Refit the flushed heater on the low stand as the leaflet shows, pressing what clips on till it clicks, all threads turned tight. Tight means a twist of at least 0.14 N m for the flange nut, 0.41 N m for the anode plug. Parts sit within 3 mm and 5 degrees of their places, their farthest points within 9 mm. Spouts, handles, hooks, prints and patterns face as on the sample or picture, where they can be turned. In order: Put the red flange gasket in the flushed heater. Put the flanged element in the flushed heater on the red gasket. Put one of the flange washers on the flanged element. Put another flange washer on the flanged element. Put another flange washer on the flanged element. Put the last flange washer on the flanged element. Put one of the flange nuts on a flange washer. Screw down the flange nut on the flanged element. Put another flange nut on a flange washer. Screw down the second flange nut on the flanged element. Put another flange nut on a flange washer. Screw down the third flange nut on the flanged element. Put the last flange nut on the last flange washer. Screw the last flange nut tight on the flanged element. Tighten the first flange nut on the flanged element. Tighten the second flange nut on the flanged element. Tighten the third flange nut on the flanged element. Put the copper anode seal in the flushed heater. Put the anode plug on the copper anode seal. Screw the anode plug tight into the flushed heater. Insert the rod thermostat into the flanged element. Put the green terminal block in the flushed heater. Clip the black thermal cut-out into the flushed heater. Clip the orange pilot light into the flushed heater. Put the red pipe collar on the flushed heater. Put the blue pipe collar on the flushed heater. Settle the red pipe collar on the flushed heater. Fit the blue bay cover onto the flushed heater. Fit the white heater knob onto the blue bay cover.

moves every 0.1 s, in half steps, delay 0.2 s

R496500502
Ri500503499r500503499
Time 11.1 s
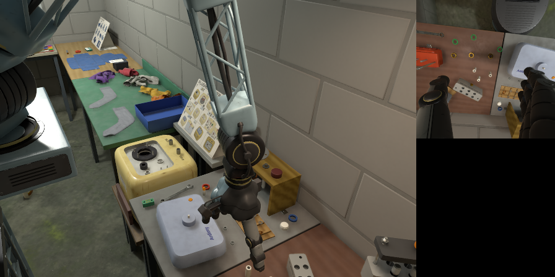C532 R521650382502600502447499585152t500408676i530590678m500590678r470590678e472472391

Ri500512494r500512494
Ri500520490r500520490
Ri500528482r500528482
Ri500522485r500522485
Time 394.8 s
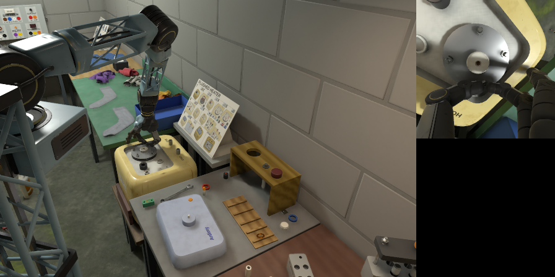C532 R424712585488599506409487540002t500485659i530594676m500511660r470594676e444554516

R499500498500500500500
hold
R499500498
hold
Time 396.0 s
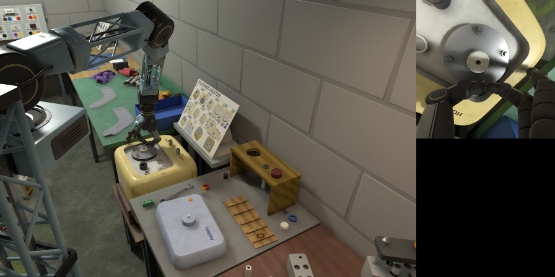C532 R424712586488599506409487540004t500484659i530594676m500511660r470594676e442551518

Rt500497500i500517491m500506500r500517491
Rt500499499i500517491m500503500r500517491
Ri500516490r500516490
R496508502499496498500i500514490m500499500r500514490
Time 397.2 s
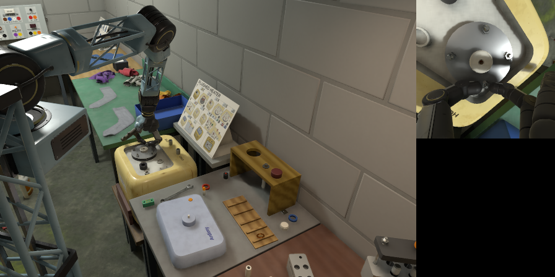C532 R424713586488599504406487532013t500481658i530622660m500517660r470622660e443554517

Rm500495500
Rt500504500m500495500
Rt500504500m500500499
Rt500504498i500503497m500491495r500503497
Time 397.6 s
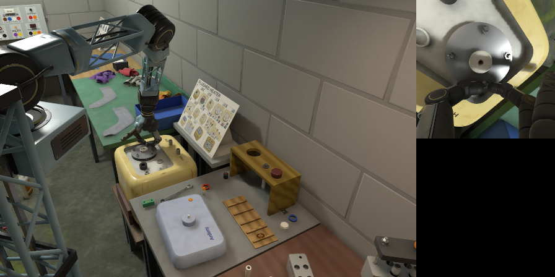C532 R424713586488599504406487532006t500485658i530621660m500514661r470621660e442554517

Rt500512492i500499500m500478485r500499500
Rt500519485i500496503m500466474r500496503
Rt500521484i500494505m500464471r500494505
Rt500522484i500495504m500463471r500495504
Ri500496503r500496503
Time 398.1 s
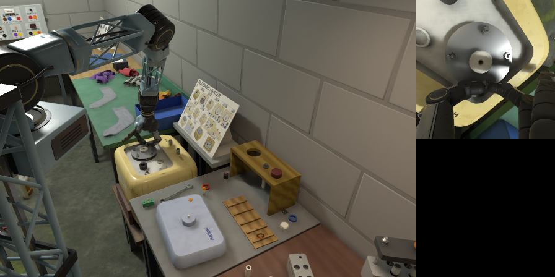C532 R424713586488599504406488532005t500485658i530615665m500514661r470615665e442554517

hold
Rt500522483i500497502m500463470r500497502
R498506501500502500500
R498506501500516500500
R497506499500530500500i500499501r500499500
R498506501498538501500
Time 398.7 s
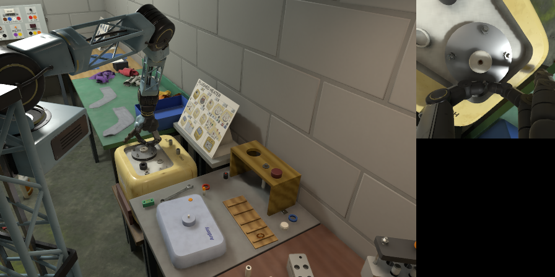C532 R424713586488599505407487534005t500485658i530609670m500513661r470608670e442553518

R498506501498536501500r500497501
R498506501499522498500r500494503
R498506501499508498500r500493504
Rr500493504
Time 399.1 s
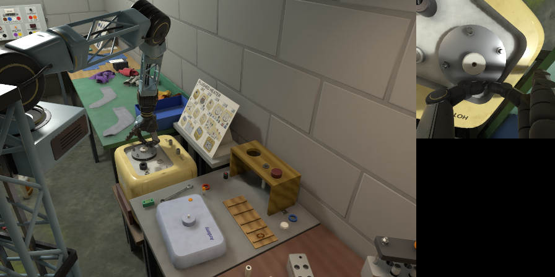C532 R424713586489599508418487555005t500485658i530607671m500513661r470606671e439550519

hold
Rt500516489m500472481
Rt500505497i500501500m500491495r500501499
R498506501498498501500t500499500m500500501r500503498
R498504501m500501500
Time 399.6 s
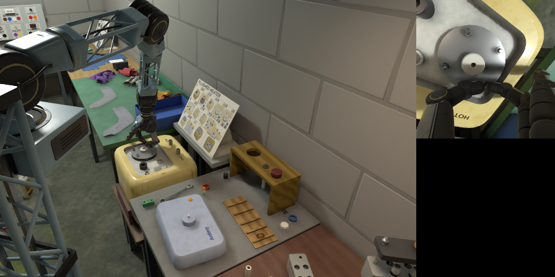C532 R424713586490599508418487556005t500485658i530606672m500513661r470598675e437549520

R498500501t500499500i500501500
R497486499t500498500m500501500
R501472493t500496500m500503499
R521460472499496498500t500493500i500506496m500506499r500509495
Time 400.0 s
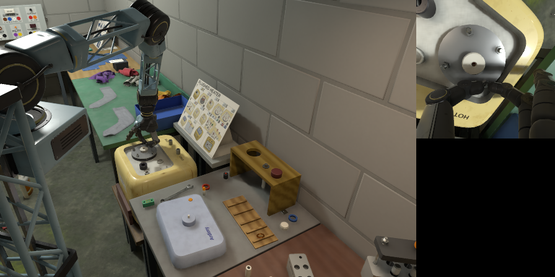C532 R424712586490599507418487556007t500485658i530606671m500515662r470601673e438550520

R546460447499494498500t500491500i500512491m500509499r500515491e616458413
R567466422499492498500t500491499i500514489m500508499r500516489e633462397
R579476406498490496500t500494500i500511491r500514490e640472386
R583484402496488497500t500497500i500508494r500510492e639482380
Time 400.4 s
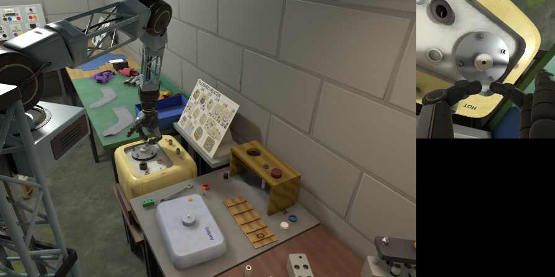C532 R430704580490599507417488554017t500479658i530612668m500519661r470609669e442540516

R583488402496488497500e636490375
R583492402496490497500i500502498r500503497e635498368
R585492401498490496500
R585492401498490496500i500502498
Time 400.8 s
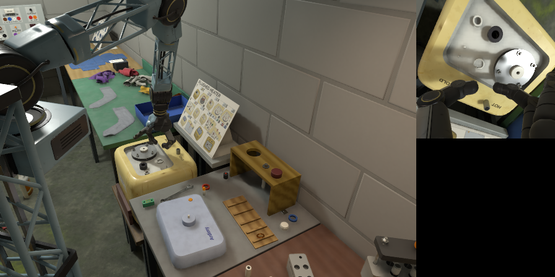C532 R447699560491599506412489547028t500474658i530624658m500525660r470623658e454529504

R581492403498490496500i500504496
R581492403497488495500
R583494402495488496500
R582494405496490497500e623534325
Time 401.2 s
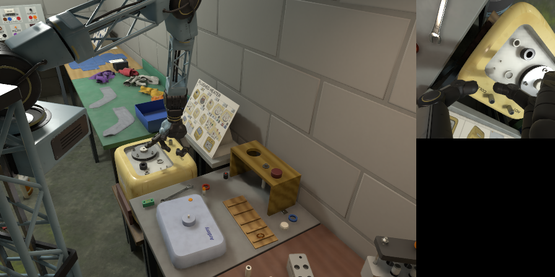C532 R466696539493600506409491541028t500473658i530622660m500525660r470624657e466521489

R582494405498492496500i500503497e617538319
R581494403498490496500
R582492405497490495500
R583492406497492495500
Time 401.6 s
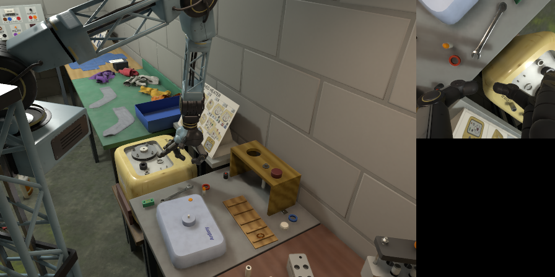C532 R485693518494600504406493534028t500473658i530622660m500525660r470624657e477517471

R585492405500492496500i500503497
R585492405500492496500e577564309
R587490404499490494500e568568312
R585490405499490494500i500503497
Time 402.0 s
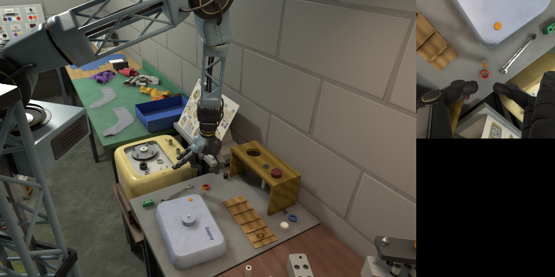C532 R504690498496600504404495526028t500473658i530621660m500525660r470624657e486514449

R586490407499490494500
R589488408500490496500
R592488410500488496500i500503497
R596490413500488496500e531604346
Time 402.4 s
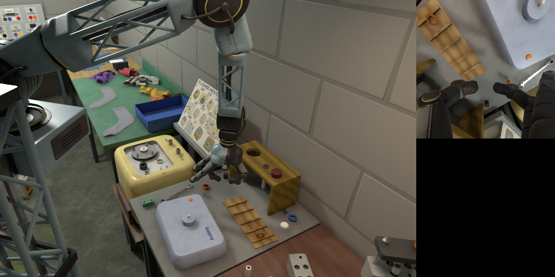C532 R523687477498600504402497519028t500473658i530619662m500525660r470624657e491513425

R601490419499490494500i500503497e529614365
R604490431497490495500i500507494e526620390
R603494446498488496500
R601506467499486498500
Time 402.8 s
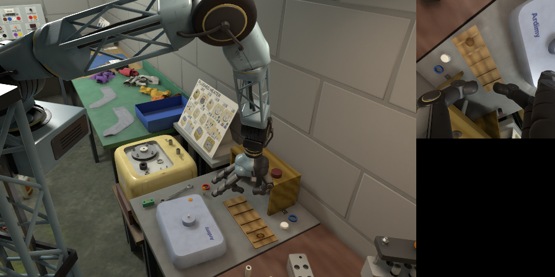C532 R543684458499600504401499511028t500473658i530617663m500525660r470624657e493517401

R592528484502486499500
R562570500502486499500
R527602512500486500500
R495610521500486500500e526696527
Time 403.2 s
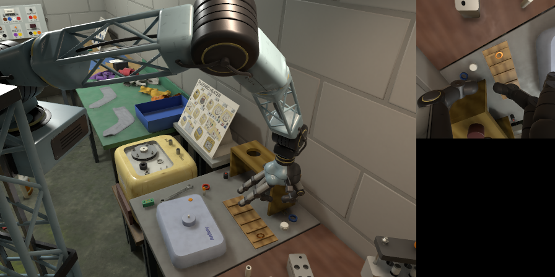C532 R567684447500600505400499502028t500473658i530624657m500525660r470624657e495529390

R474596523500488500500
R460574522500490500500
R454552528
R451534531
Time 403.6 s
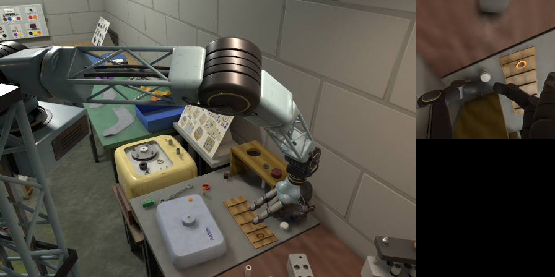C532 R576702446500600506400500496028t500473658i530625657m500525660r470624657e498548391

hold
hold
hold
hold
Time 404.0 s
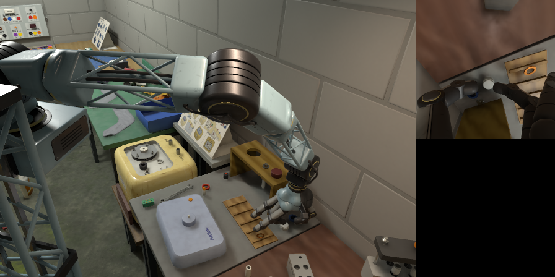C532 R578707445502600505400502496028t500473658i530625657m500525660r470624657e499552393

hold
R438514532
R438512532
hold
hold
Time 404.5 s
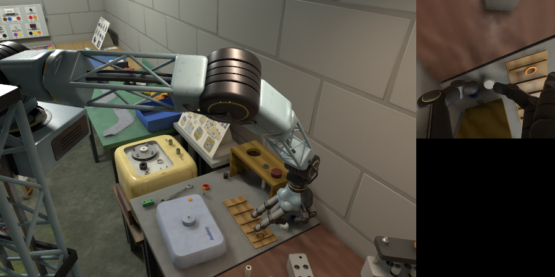C532 R578707445503600505400503496028t500473658i530625657m500525660r470624657e499552393

R439518531
R440522533
R443530534
R446536534499490507500
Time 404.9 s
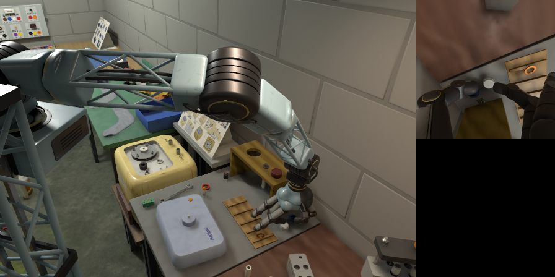C532 R578707446503600506400503496028t500473658i530625657m500525660r470624657e499552393

R449540535
R448542538
R442544539
R439540538
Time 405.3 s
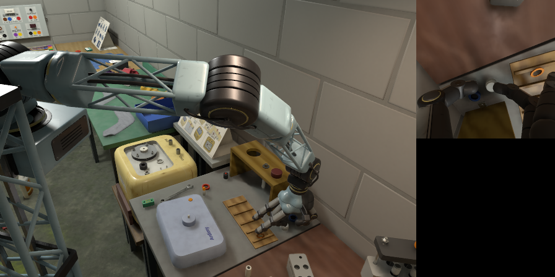C532 R580711446503600505400503496028t500473658i530625657m500525660r470624657e499556394

R434538538500490509500
R426534541
R423534542i500502498
R422532545m500502503
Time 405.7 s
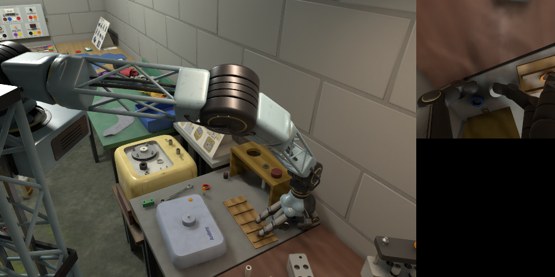C532 R582715446503600505400503496027t500473658i530625657m500523658r470624657e500561396

R423532547m500503504
R421532551502490508500m500504505
R419534556
R417536561i500499500m500505506
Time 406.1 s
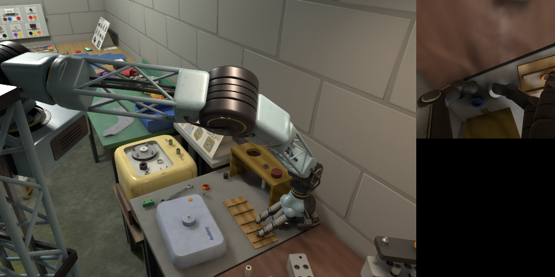C532 R582715446502600505400503496026t500473658i530626656m500523657r470624657e500562396

R418536563
R423538563i500501499m500508508
R428538560500490509500i500504496m500509509
R429540557m500510509
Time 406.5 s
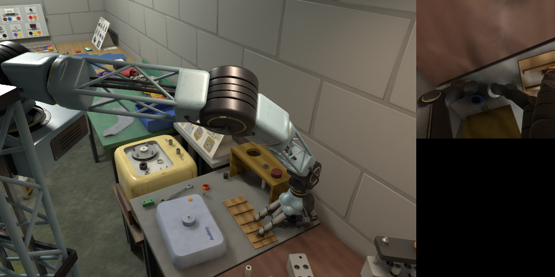C532 R582715449502600506400502496024t500473658i530621660m500520656r470624657e500562398

R426542557i500504497m500510509
R421544555501488511500m500510509
R416544555i500502498m500511510
R414544554m500511510
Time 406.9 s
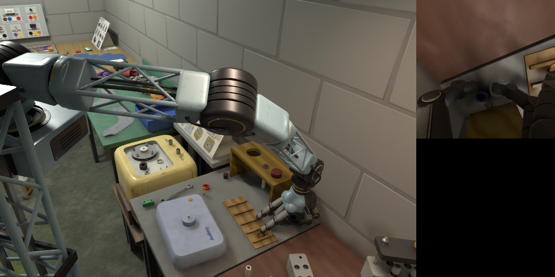C532 R585715452502600506400502496025t500474658i530624658m500522657r470624657e500564400

hold
hold
hold
R408534553m500508509e491606533
R408520548499488507500e494590526
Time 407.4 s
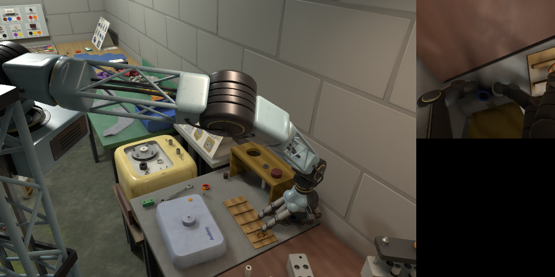C532 R586715452502600506400502496029t500474658i530625657m500526659r470624657e500565401

R400500539499484507500e495562512
R390480524497480506500m500507505e498538501
R379472508496478505500m500502500e498522485
R365480499495476507500m500494494e498522480
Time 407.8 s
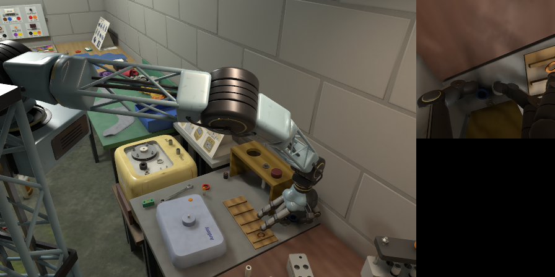C532 R584713451502600505400502495032t500473658i530625657m500529666r470624657e500562399

R360498495493476508500m500493493
R368506493492480507500
R384520497494484506500e502562483
R412526498496490505500m500499499
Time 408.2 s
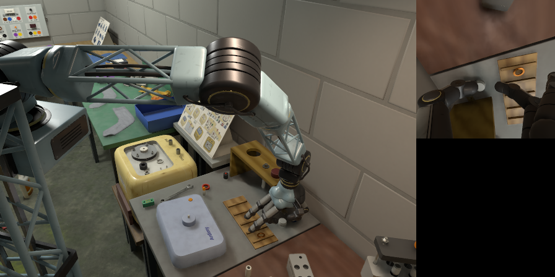C532 R570706446502600502401503483031t500473658i530625657m500527663r470624657e499546394

R441534501
R465532508
hold
R482510510
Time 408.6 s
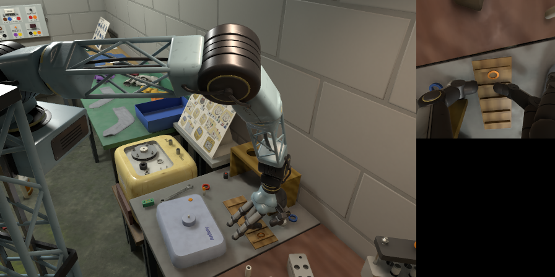C532 R556709443501600500403501476029t500473658i530625657m500525660r470624657e498542393

hold
hold
hold
hold
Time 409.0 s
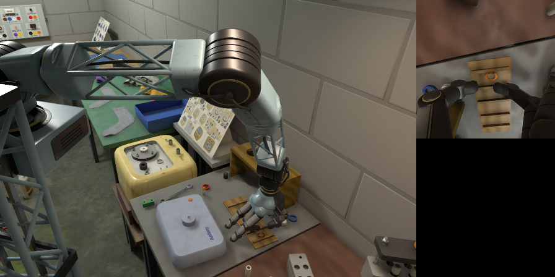C532 R555712443500600500403500476028t500474658i530625657m500525660r470624657e498544394

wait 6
R497500511497498499500
R509494513
R526488518497494499500
R539484522496492500500
R551482527496488500500
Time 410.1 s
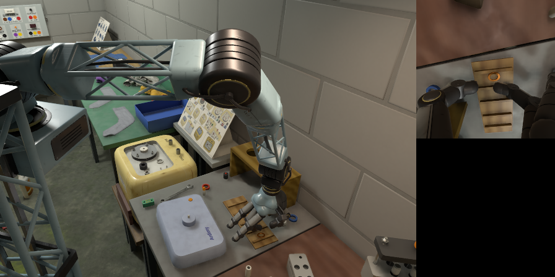C532 R557711443500600500403500476028t500474658i530625657m500525660r470624657e498544394

R550486532496486500500
R532502533496488502500
R507520537497490504500e507648533
R476536536498490505500e503644530
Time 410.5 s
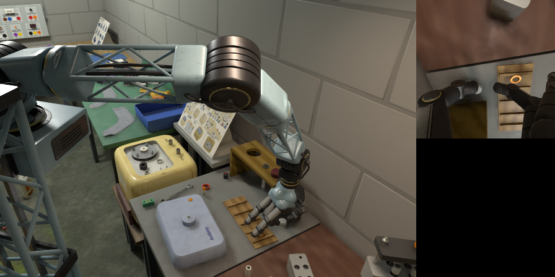C532 R574705444502600497404502471028t500474658i530625657m500525660r470624657e499548396

R450544534
R437538535
hold
hold
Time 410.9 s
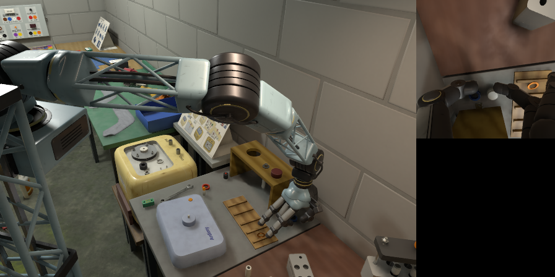C532 R584708445503600496405502470028t500474658i530625657m500525660r470624657e500556399

hold
hold
hold
R422528541
R419534540
